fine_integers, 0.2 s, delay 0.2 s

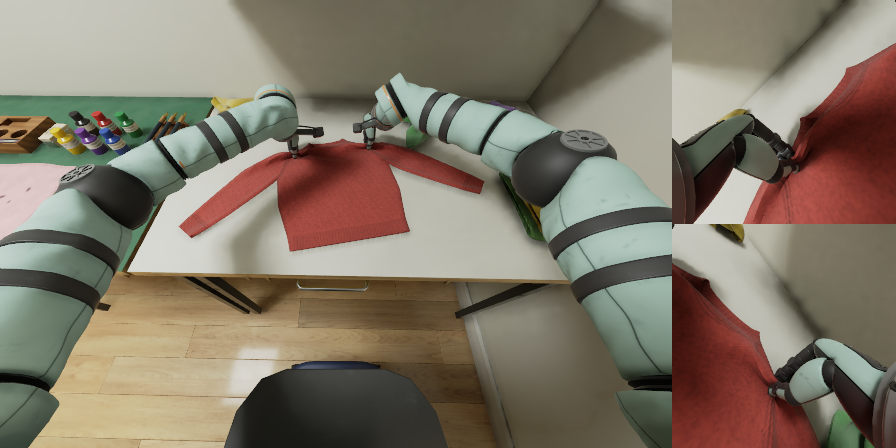R 755 -91 793, 0 0 -100, 99 17 0, 0, tips 13 29 105, 18 40 105, 3 39 105. L 719 116 793, 0 0 -100, -99 -17 0, 0, tips 13 -28 104, 18 -40 105, 4 -39 105. Base. Head 0 41. Camera 222 0 1215, 53 0 -85, 0 -100 0
75494,-9097,79348,20239,23965,12,0,1299,2902,10473,1803,4010,10486,315,3902,10492,71944,11604,79296,-24026,20241,-59,0,1265,-2833,10448,1808,-3989,10479,373,-3948,10456,0,0,0,14,7219

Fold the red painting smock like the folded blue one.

75357,-9138,79246,20274,23911,40,0,1891,7165,7781,1315,1164,8608,515,2590,9585,71883,11655,79210,-24016,20225,-91,0,1935,-6943,7893,1278,-1246,8562,462,-2566,9549,-19,8,1,-3,7216
